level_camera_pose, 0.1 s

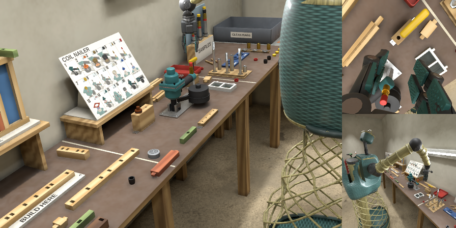R 46 617 2137, -1 100 -1, 100 1 0, 48. Base. Camera 845, -4 42 91, 100 9 0
R512654784499600499600501500048 B500500500

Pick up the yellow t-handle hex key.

R513655797500600500595500468048
